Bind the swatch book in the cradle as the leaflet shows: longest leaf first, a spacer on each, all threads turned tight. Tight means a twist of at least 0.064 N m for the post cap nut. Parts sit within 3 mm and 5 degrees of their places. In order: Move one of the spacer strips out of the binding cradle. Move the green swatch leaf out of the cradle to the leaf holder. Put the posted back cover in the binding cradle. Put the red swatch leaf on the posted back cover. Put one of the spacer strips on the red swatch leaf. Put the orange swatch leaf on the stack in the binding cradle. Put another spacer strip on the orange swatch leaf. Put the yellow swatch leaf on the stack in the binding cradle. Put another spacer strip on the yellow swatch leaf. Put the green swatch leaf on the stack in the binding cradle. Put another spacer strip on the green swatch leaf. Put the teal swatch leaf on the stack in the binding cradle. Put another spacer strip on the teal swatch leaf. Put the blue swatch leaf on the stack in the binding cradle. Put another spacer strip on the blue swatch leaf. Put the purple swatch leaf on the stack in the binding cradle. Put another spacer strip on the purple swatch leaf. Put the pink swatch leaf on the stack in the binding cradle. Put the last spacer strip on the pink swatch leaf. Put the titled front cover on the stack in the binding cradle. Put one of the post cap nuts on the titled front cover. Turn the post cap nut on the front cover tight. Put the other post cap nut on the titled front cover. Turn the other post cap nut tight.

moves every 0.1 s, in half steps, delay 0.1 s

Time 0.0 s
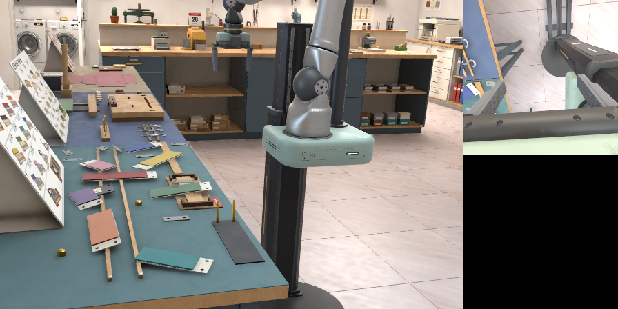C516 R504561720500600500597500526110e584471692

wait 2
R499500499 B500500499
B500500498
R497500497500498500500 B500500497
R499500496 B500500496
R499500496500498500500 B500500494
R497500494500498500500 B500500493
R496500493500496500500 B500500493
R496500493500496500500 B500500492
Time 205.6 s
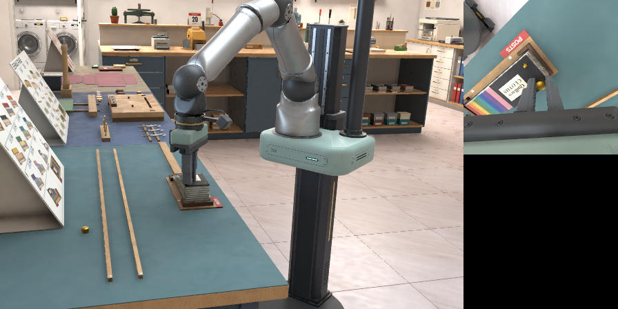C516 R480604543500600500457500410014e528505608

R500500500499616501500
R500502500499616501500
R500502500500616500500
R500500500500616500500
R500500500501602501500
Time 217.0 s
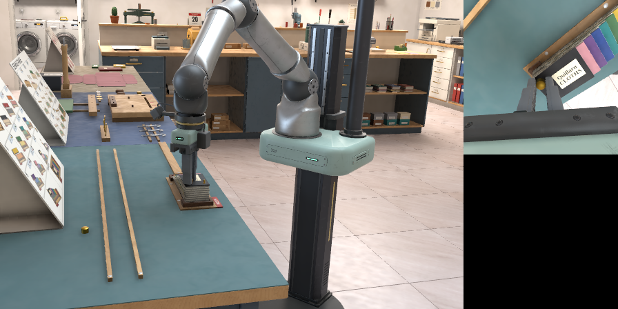C516 R480604543500600500539500592014e506507621

R500500500500614500500
R500500500500616500500
R500500500500616500500
R500500500500616500500
R500500500501616501500
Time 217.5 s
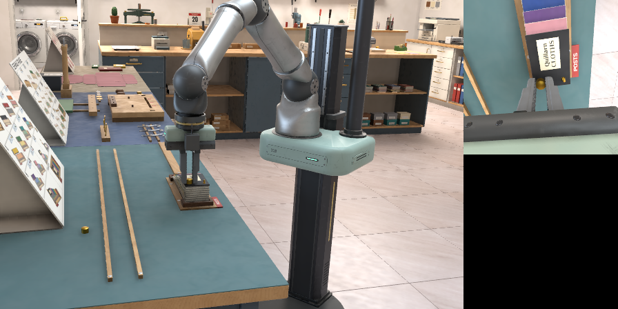C516 R480604543500600500600500510014e513505617

R500500500501616501500
R500500500500616500500
R500500500500616500500
R500500500500616500500
R500500500500616500500
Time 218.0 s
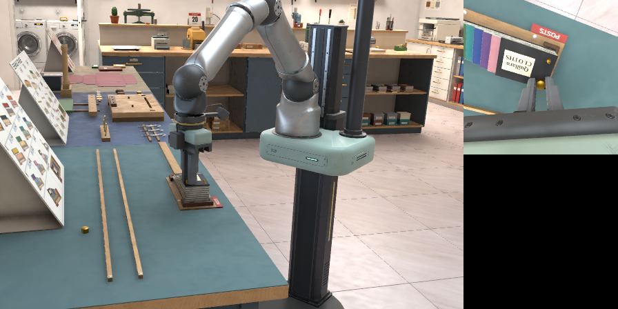C516 R480604543500600500553500415014e521504612

R500500500501616501500
R500500500501616501500
R500500500499614501500
R500500500500616500500
R500500500501616501500
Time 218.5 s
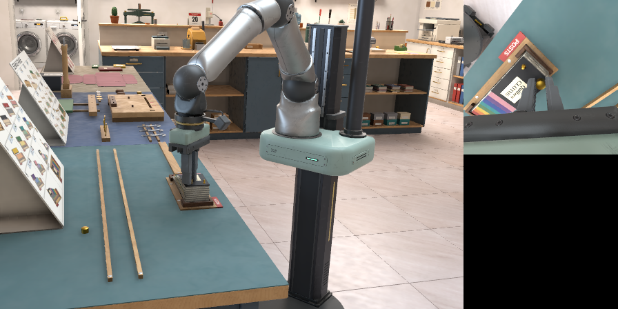C516 R480604543500600500448500415014e529505608

R500500500501612501500
R500500500499594501500
R500500500500574500500
R500500500500556500500
R500500500500540500500
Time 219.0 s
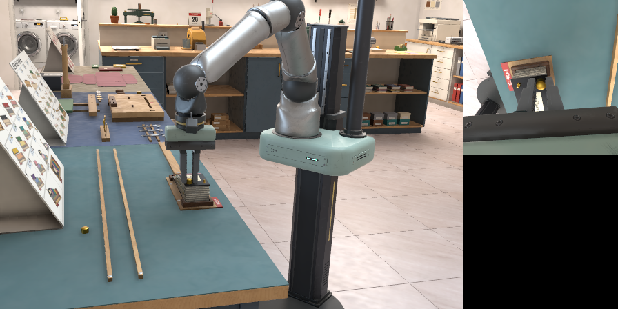C516 R480604543500600500401500486014e536507603

R500500500500520500500
R500500500500506500500
hold
hold
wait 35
R500500500500502500512
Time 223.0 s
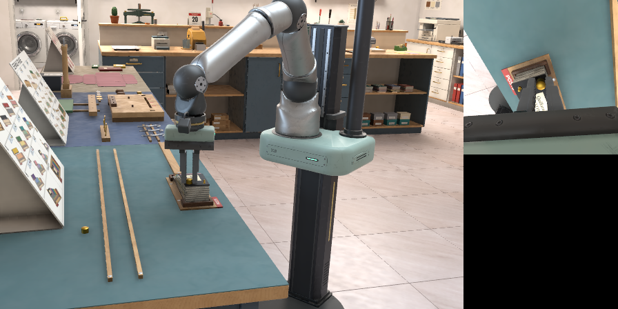C516 R480604543500600500400500499014e537508603

hold
hold
hold
R500498500500498500500
R497482497499496501500
R491468492497488503500
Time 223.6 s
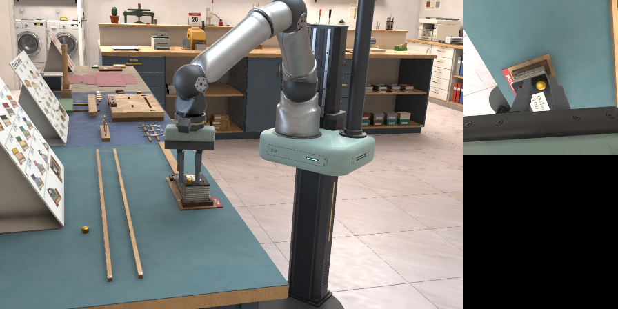C516 R480603543500600500400500499026e537508603

R473478480493460507500
R452502463490432513500
R441514455489420520500
R441514452489416523500
R441514452491414524500
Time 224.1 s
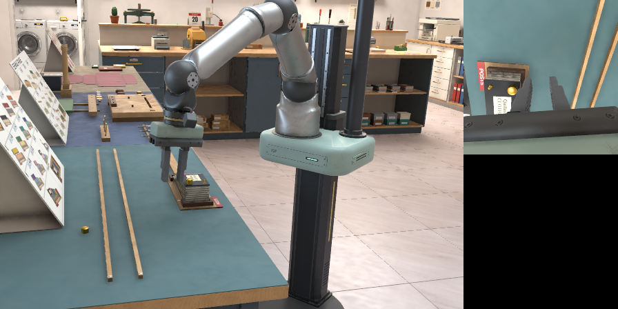C516 R469601535490599490415486449026e532509604

R439516451494414527500
R439514451495416531500
R439514451497418535500
R439514454500418538500
R441514452504418540500
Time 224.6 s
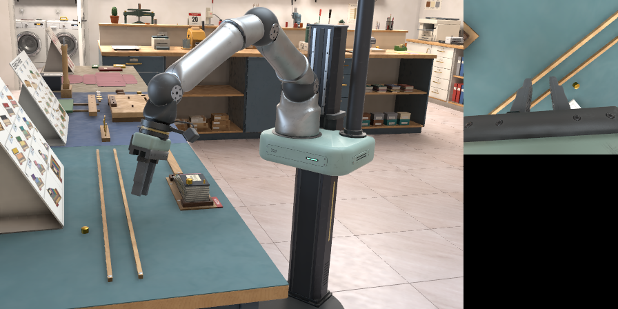C516 R452605522477594473484469406026e520517603

R441512452505422544500
R441514452507424545500
R442512453508426546500
R445512456510432545500
R458508466508450535500
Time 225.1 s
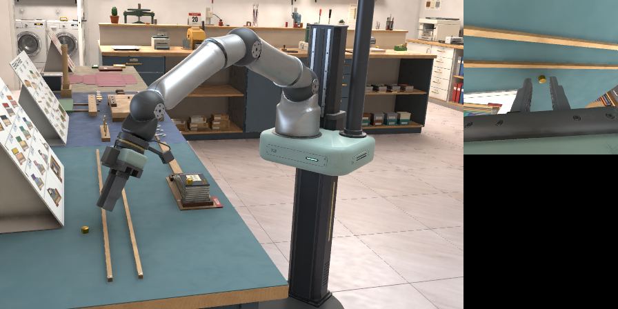C516 R436608509465584459561487422026e509530603

R472506477505468524500
R488502489502484513500
R497502497
R500500500499500501500
hold
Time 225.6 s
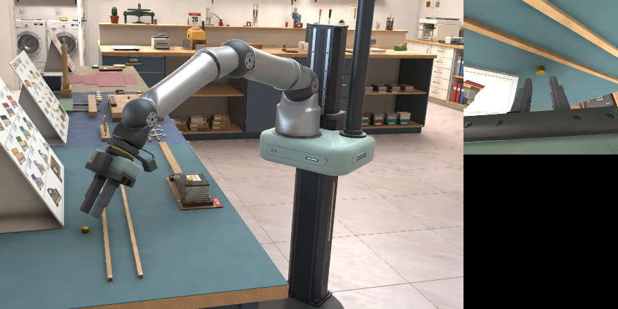C516 R431609505462580454577500436026e505538602

hold
R494516494
R490530488
R487536485
R488526486
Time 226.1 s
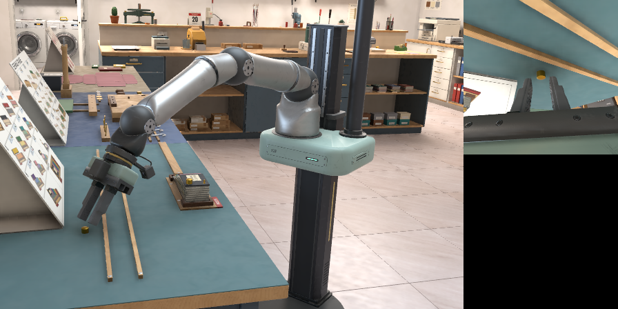C516 R429614503461580454577500436026e504542601

R494516492
hold
hold
R500500500500500500484
hold
